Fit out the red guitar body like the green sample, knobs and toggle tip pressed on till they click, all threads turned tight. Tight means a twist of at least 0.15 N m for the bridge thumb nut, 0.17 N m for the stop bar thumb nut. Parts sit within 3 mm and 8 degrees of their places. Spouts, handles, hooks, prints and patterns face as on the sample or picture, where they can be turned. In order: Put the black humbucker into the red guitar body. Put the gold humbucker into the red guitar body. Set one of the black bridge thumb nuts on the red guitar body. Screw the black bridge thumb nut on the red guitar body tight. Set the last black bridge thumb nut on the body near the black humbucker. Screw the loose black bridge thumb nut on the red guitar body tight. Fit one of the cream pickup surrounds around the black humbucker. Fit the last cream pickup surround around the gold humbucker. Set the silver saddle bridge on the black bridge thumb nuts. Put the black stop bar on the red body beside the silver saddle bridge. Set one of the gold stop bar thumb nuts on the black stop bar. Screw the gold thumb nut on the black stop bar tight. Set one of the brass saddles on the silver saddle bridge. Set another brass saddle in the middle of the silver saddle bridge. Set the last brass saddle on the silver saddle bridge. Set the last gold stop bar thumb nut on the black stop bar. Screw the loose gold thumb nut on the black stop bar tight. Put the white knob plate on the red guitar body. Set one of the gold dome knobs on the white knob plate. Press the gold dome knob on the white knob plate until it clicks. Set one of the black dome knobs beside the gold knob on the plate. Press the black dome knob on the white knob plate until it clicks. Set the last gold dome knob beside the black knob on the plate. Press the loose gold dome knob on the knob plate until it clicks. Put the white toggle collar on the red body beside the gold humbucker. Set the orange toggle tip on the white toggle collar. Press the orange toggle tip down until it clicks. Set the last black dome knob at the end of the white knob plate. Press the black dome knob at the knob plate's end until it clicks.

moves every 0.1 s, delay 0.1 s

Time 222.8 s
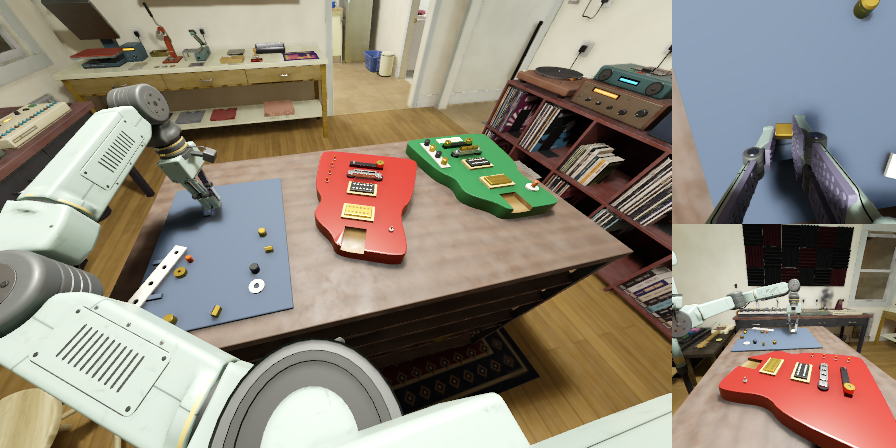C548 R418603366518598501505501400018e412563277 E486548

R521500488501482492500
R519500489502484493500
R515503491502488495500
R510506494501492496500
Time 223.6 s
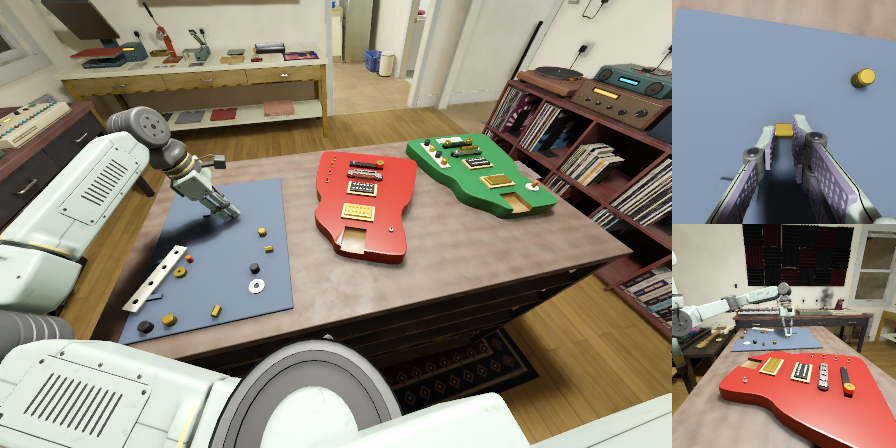C548 R429607359529595512537500407018e408568264 E486548

R500501500
hold
hold
R500501500500500500510
hold
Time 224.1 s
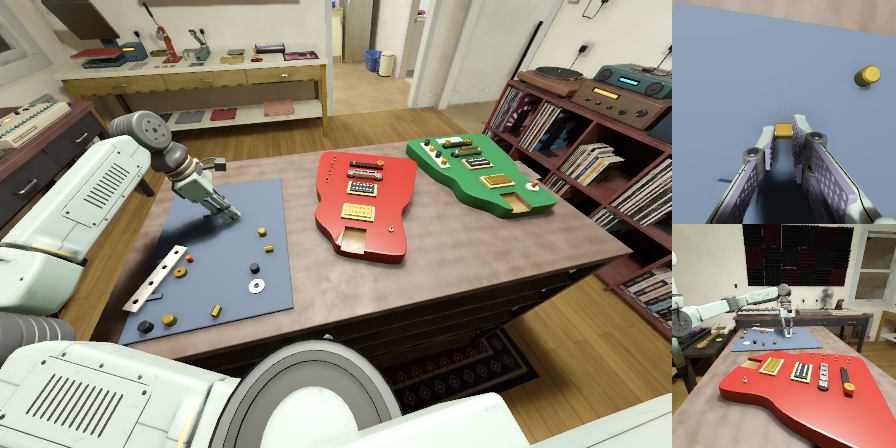C548 R429608360529595512537500407018e408569264 E486548

hold
hold
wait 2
R500498500
R500495500
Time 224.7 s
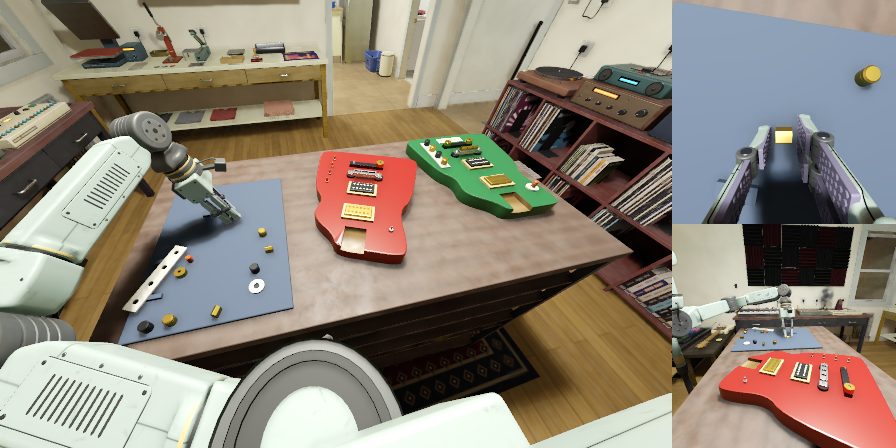C548 R429608360529595512537500407028e408569264 E486548

R501487500499500502500
R502479500499500504500
R503477501497500507500
R505482502495500512500
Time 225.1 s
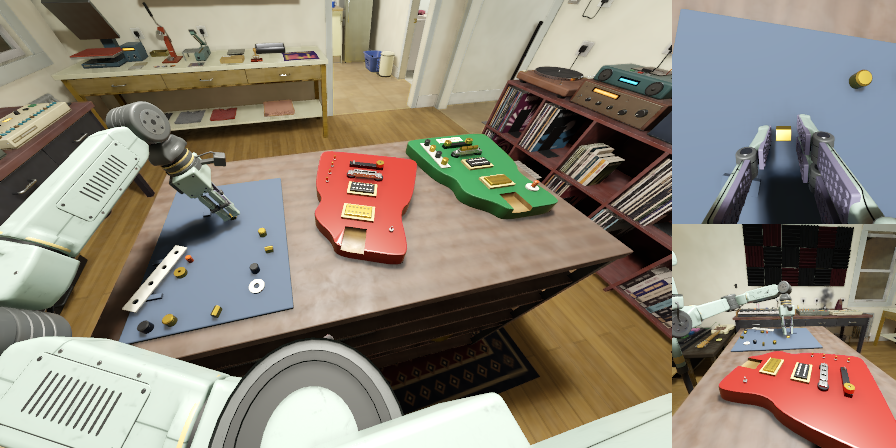C548 R429603359526596511537500407028e409566265 E486548

R506490503494500515500
R506496503494500515500
R505499502495500512500
R503501501497500508500
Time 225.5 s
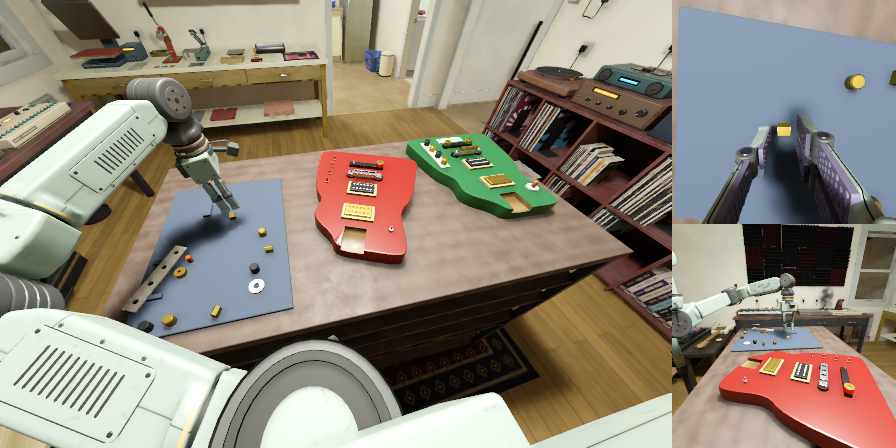C548 R431598360508600503537500407028e412555271 E486548

R501500501498500504500
R500500500
hold
hold
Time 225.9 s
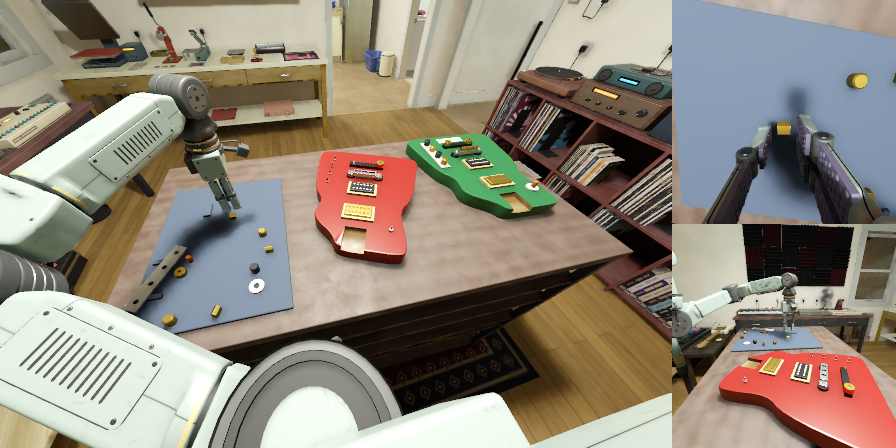C548 R432598361500600500537500407028e414552274 E486548

R500502500
R499506500
R499513500500501500500
R500518500
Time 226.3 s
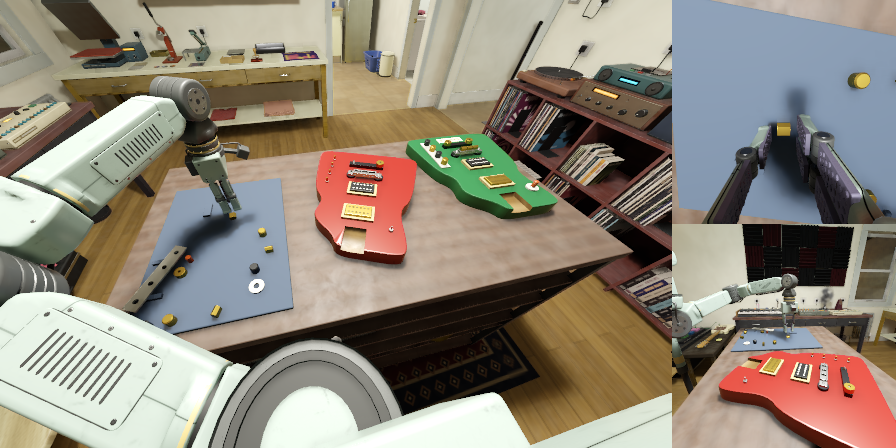C548 R432600361500600500537500407028e413553273 E486548

R501521501
R500522500
R500515500
R500508500
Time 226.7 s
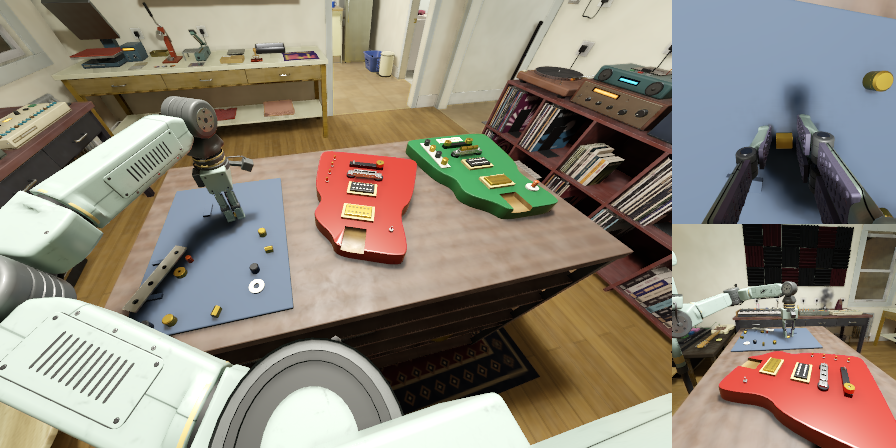C548 R432608361500600500536500407028e412557273 E486548

R500503500
hold
hold
R500500500500500500490
R500500500500500500480
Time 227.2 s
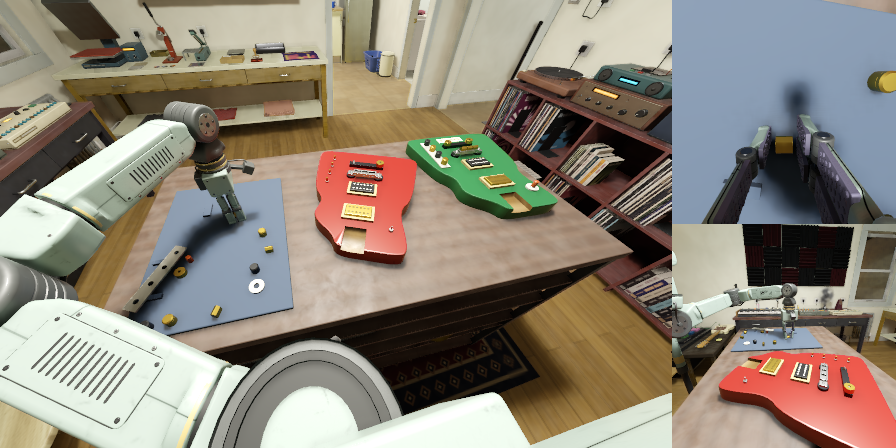C548 R432609361500600500536500407028e412558273 E486548

hold
hold
hold
hold
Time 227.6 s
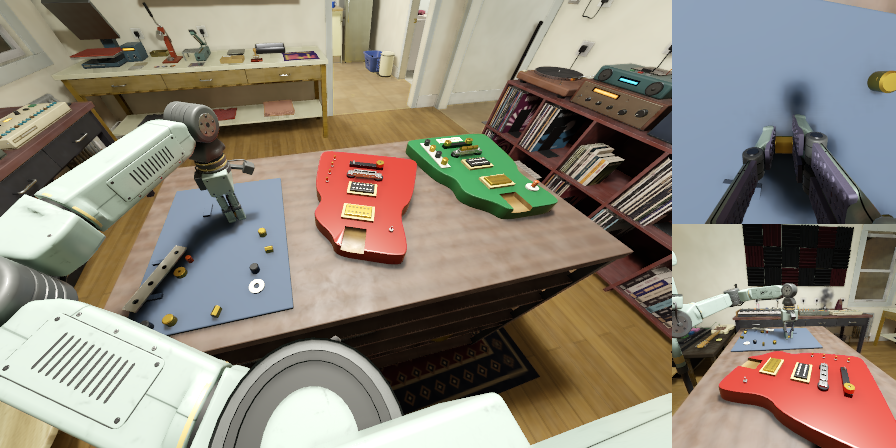C548 R432609361500600500536500407018e412558273 E486548

hold
hold
R500496500
R500491500
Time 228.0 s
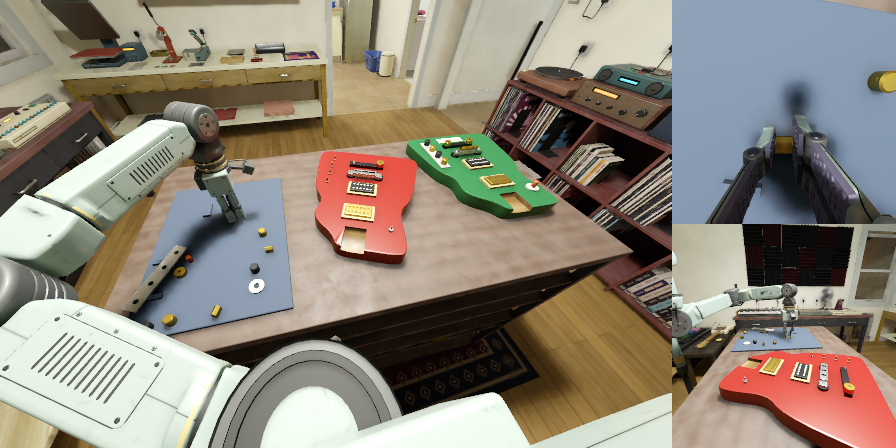C548 R432609361500600500536500407017e412558273 E486548

R500479500
R500470500
R500464500
R500466500
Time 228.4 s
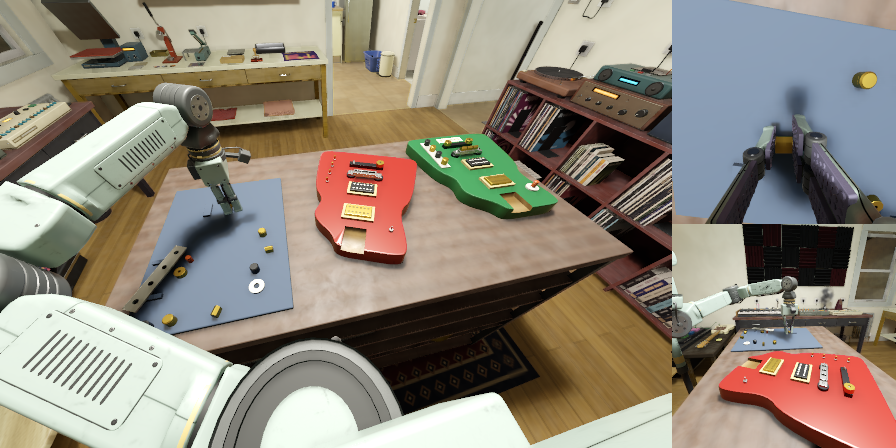C548 R432600361500600500536500407017e413554273 E486548

R500474500
R500485500
R500494500
hold
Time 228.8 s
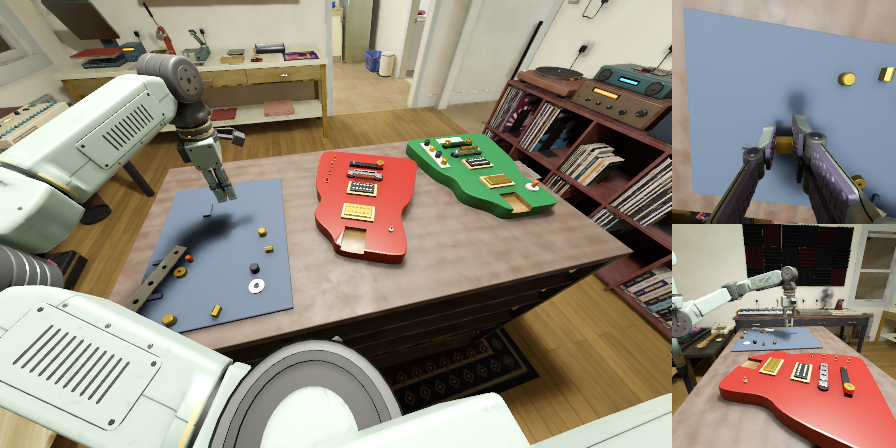C548 R432590361500600500536500407017e415549274 E486548

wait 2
R501502499501500499500
R504506497502502497500e497501493
R507511494502505494500e496500486
R512516491503507489500e496497479
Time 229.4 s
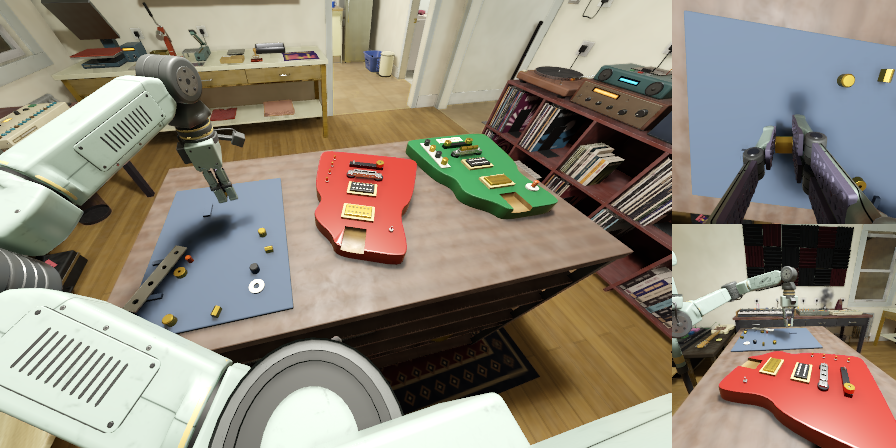C548 R432592360502600501535500406017e414549273 E486548

R516519488505508484500e495497473
R519519487506509480500e496495472
R520516488506508476500e497496474
R518512491506506474500e498497479
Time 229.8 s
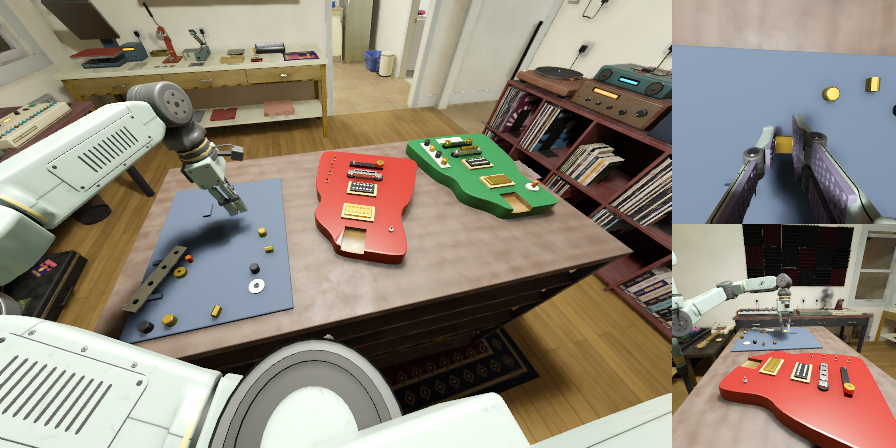C548 R439599356522597506524500403017e413548263 E486548

R514507494506503473500e498499484
R509502498506500472500e499500488
R503499502506496472500e499502491
R496497506506493473500e498504493
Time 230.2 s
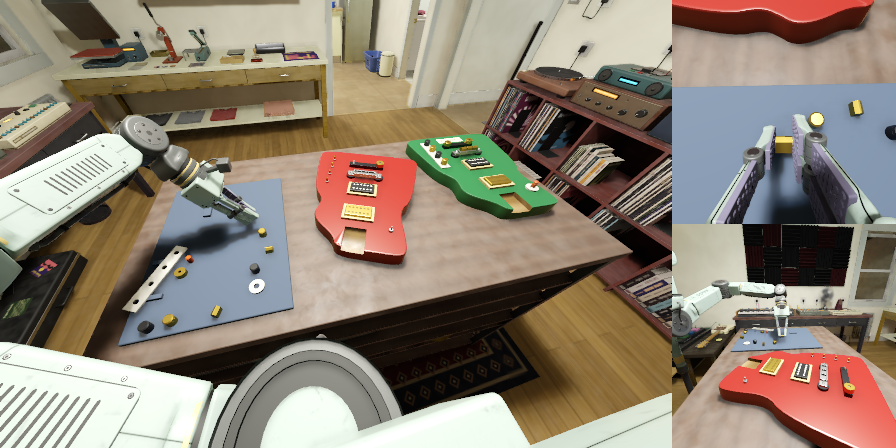C548 R445602353557582511519500402017e412547256 E486548

R490495508507490475500e498504493
R485495509507487478500e498504492
R480495509507486481500e499502491
R477496509507486484500e499502491
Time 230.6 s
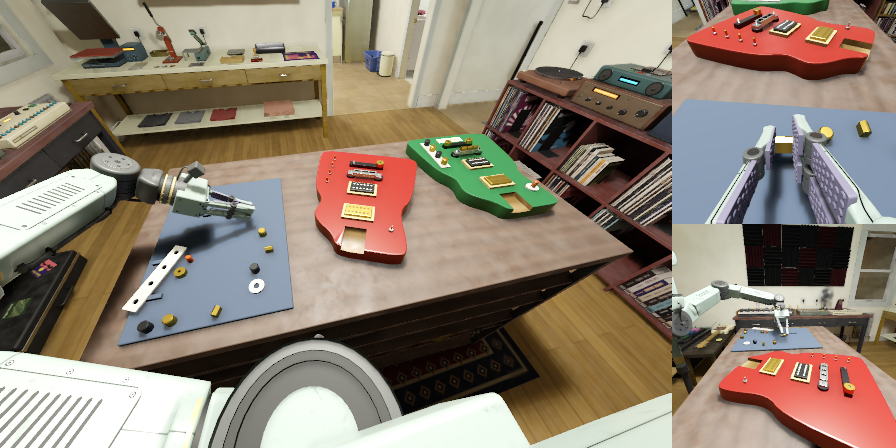C548 R441601356579555527532500405017e411548253 E486548

R478498508506487488500e499503491
R480499506504488491500e499503492
R485499504503491494500e499502494
R492499502
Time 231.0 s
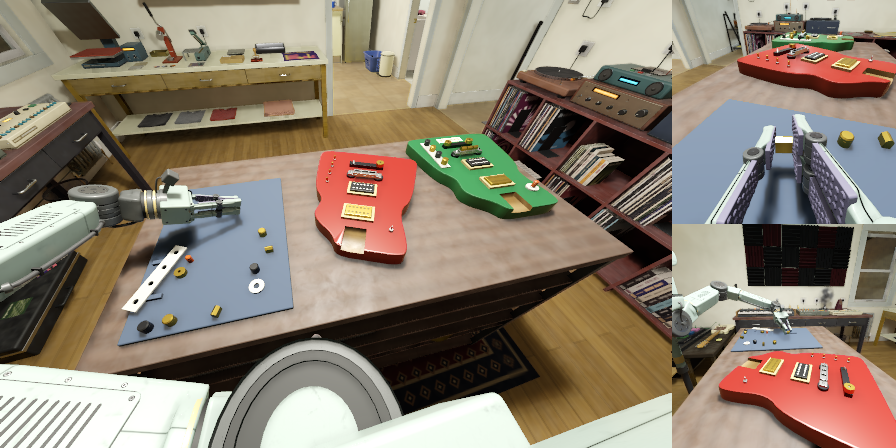C548 R432600359581537546550500413017e411549250 E486548

R497500500
hold
hold
hold
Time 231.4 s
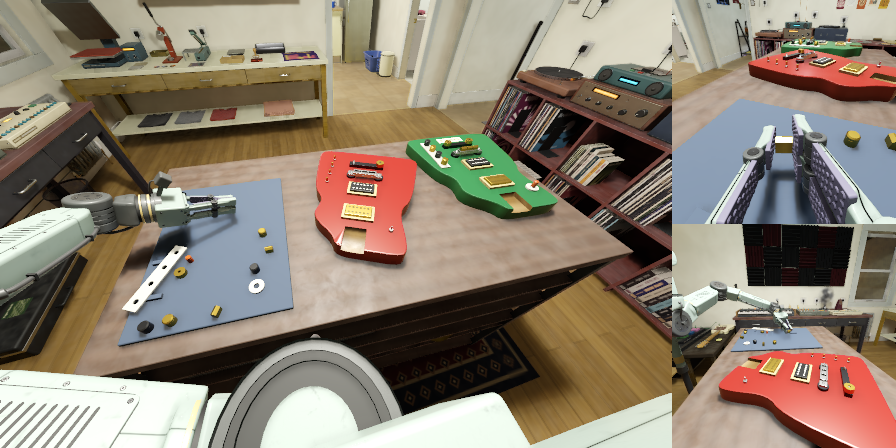C548 R430600360580534550553500415017e411550249 E486548

R501501500
R501503500
R500508500
R500512500
R500515501
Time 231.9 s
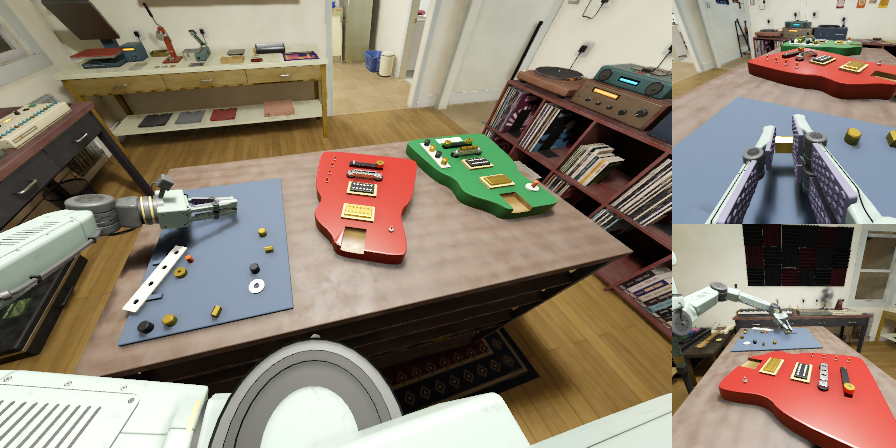C548 R430602360580534549553500415017e410551249 E486548

R500514500
R500510500
R500505500500499500500
R500502500
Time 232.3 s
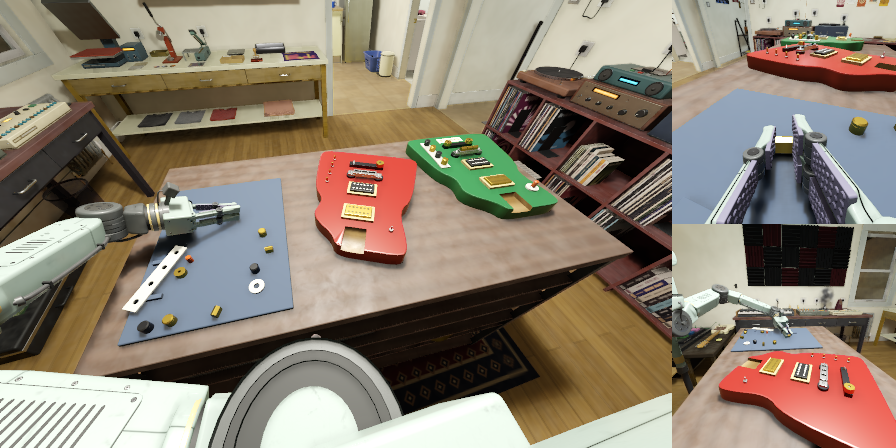C548 R430607360580534550553500415017e409554249 E486548

hold
hold
R500500500500500500512
hold
hold
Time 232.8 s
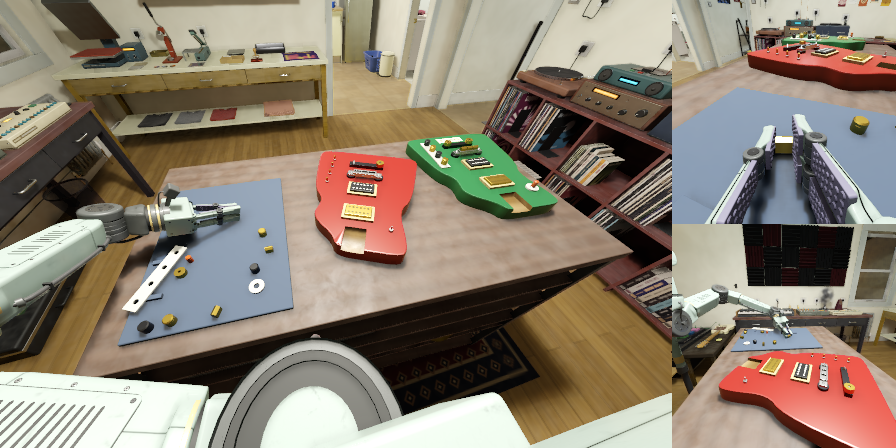C548 R430607360579534550553500415018e409554249 E486548

hold
hold
hold
Re499504499
Re496517493
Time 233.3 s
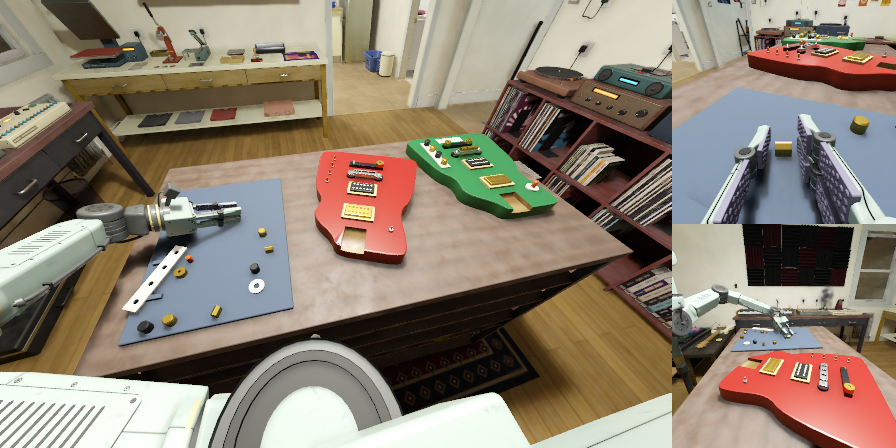C548 R430607360579534550553500415030e409554249 E486548

Re494530487
Re494537486
R500500500e495540489
Re497540491
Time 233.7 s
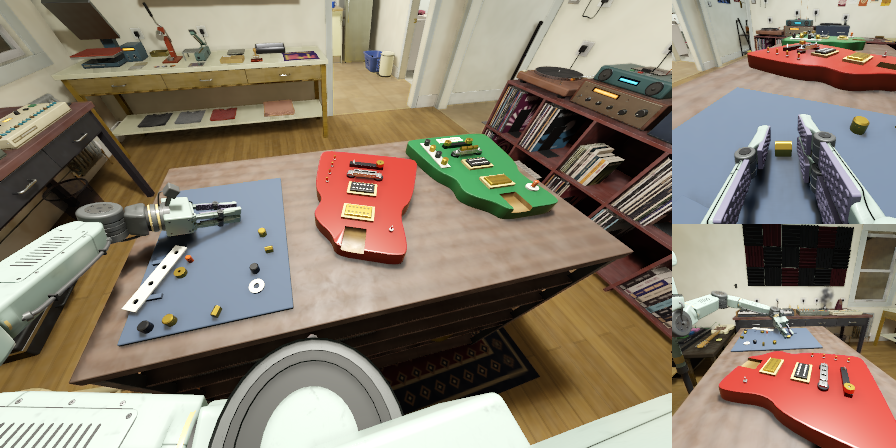C548 R430607360579534550553500415029e407564245 E486548

hold
hold
hold
hold
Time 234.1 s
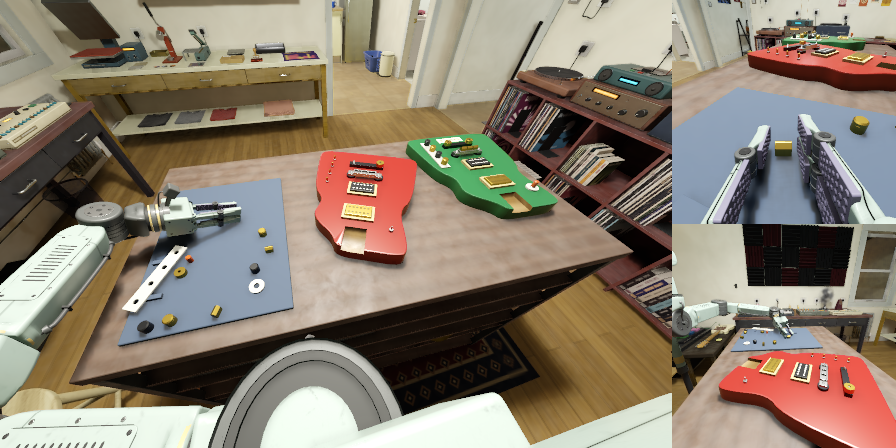C548 R430607360579534550553500416029e407575243 E486548

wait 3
R500499500
R500496500
R500491500
R500482500498500503500
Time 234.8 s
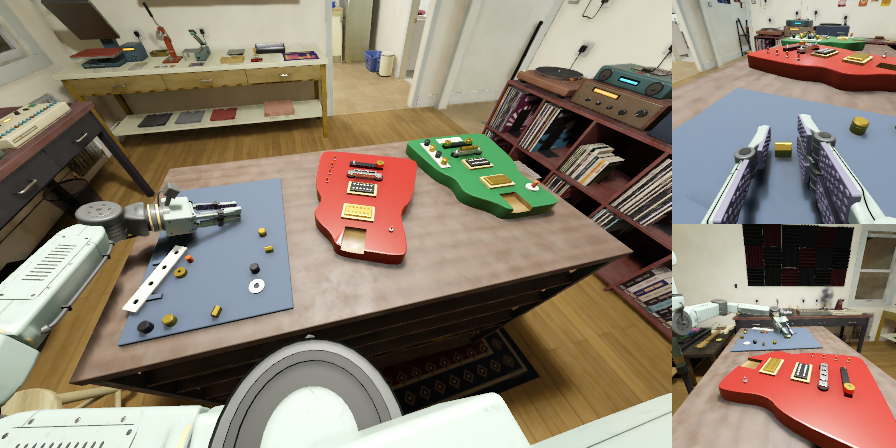C548 R430606360579534550553500415029e407574243 E486548

R500475500496500506500
R501477500494500511500
R501487501491500514500e498526506
R501494501490500516500
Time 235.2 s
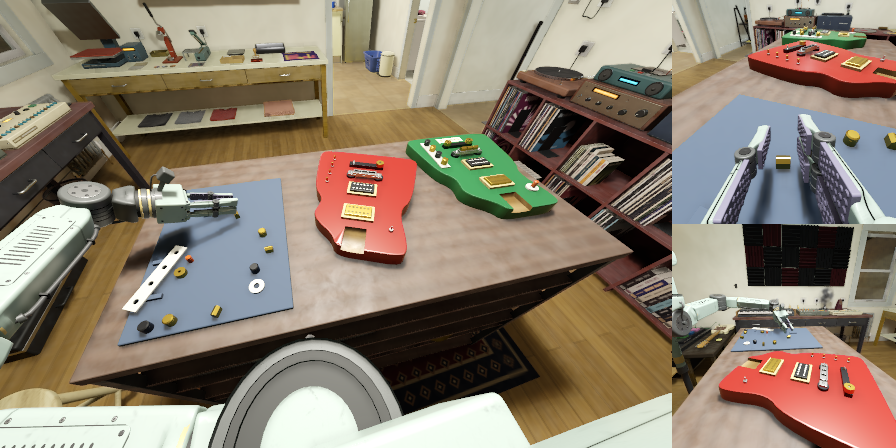C548 R430598360576543548553500415029e407564243 E486548

R497501501490499516500
R501500500489500517500
R502501501489500517500e498532525
R501502501489500517500e497543528
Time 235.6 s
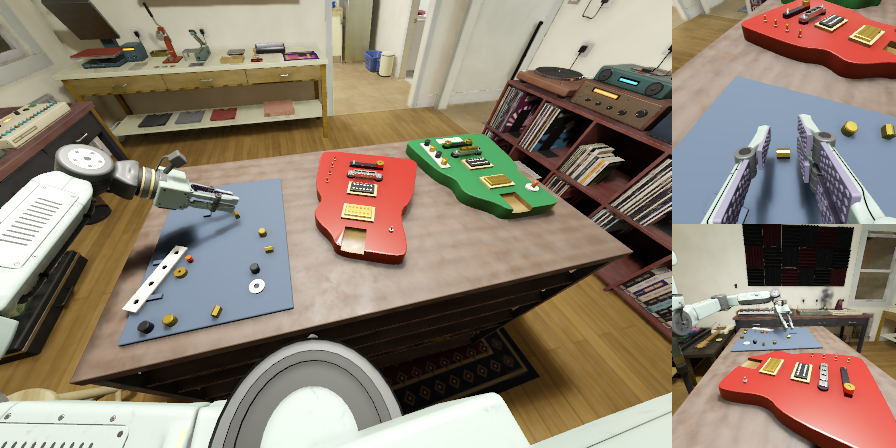C548 R431597360563566540553500415029e407565247 E486548

R497504501489499517500
R500501500489500517500
R501499500490500517500
R500501500490500517500
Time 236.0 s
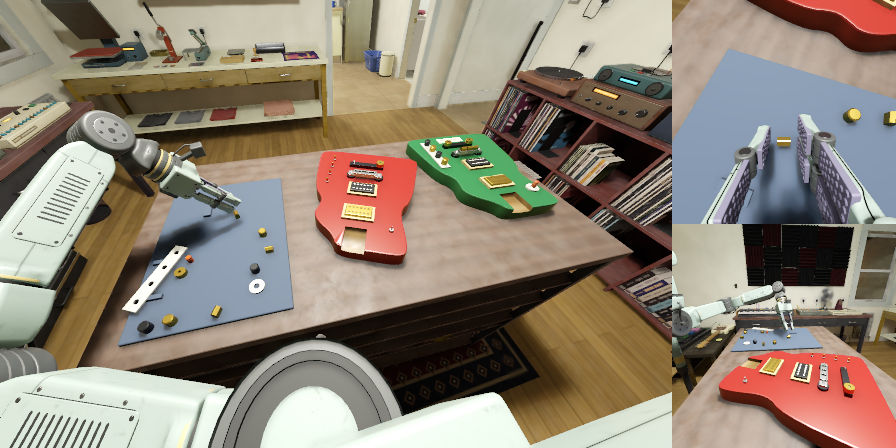C548 R431597360545585528553500415029e407570256 E486548

R500501501489500517500
R501501500489500517500
R501500500489500517500
R501501500490500516500
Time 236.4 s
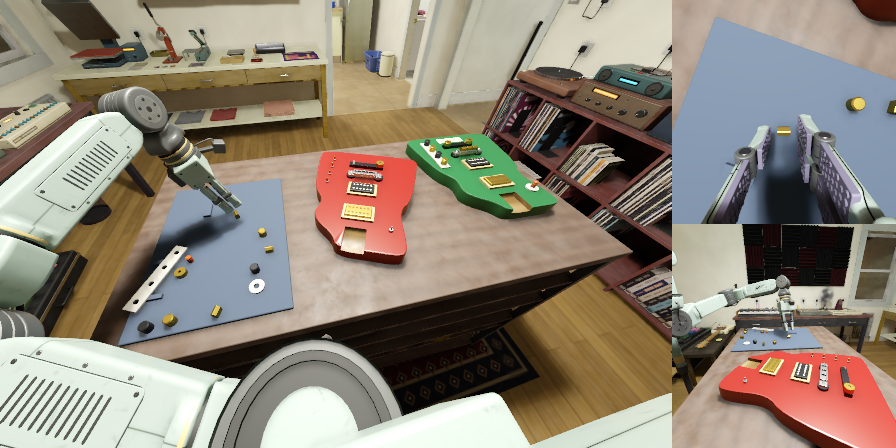C548 R431598361523596514553500415029e410557264 E486548

R500500500491500515500
R500500500493500511500
R500500500496500506500
hold
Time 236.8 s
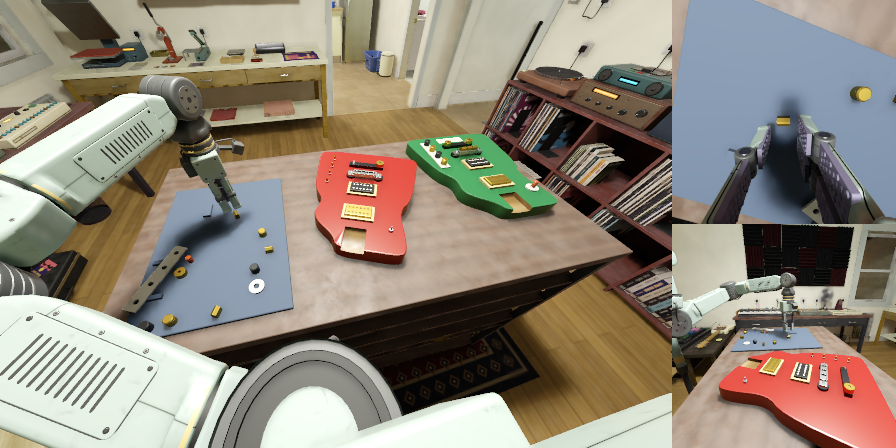C548 R431598360502600501553500415029e414548271 E486548

hold
hold
R500500500500501500500
R500500500500504500500
R500500500500510500500
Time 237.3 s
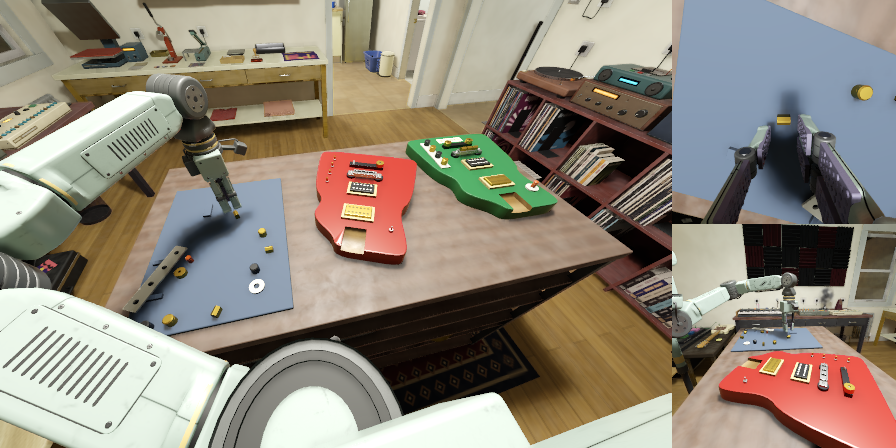C548 R431598360500600500553500415029e415548272 E486548

R500500500500514500491
R500500500500517500500
R501500500500519500500
R501500500500520500500
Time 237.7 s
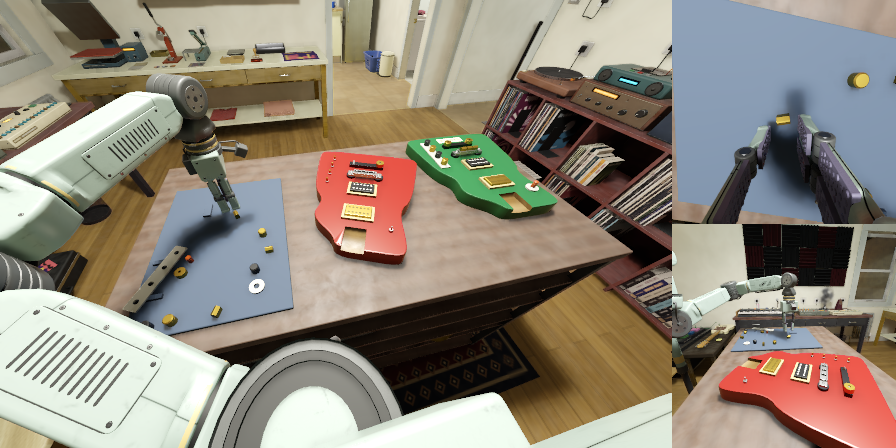C548 R431598360500600500537500407029e414549272 E486548

R500500500500520500500
R499500500500519500500
R500500500500519500500
R500500500500519500500
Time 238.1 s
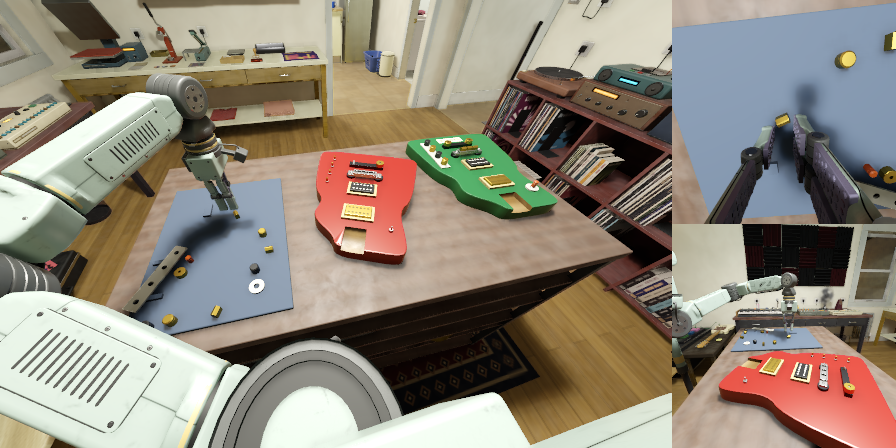C548 R431598360500600500509500400021e414551273 E486548

R500500500500519500500
R500500500500519500500
R500500500500519500500
R500500500500519500500
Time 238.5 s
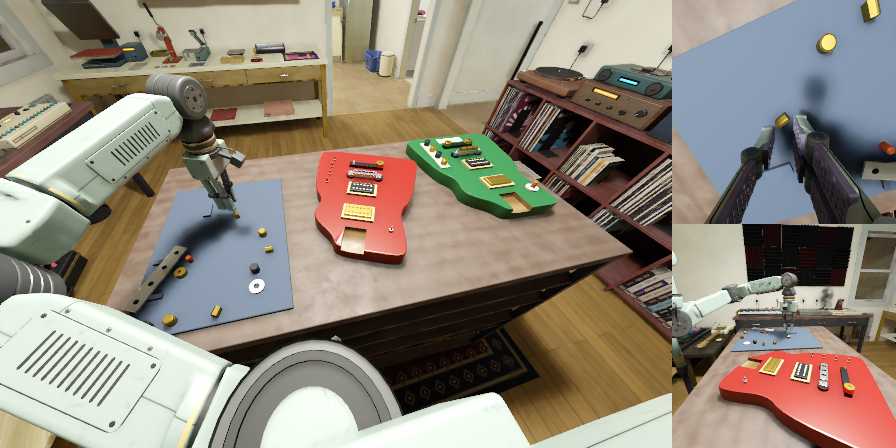C548 R431598360500600500481500402020e413553273 E486548

R500500500500520500500
R500501500500519500500
R500502500500519500500
R500504500500519500500
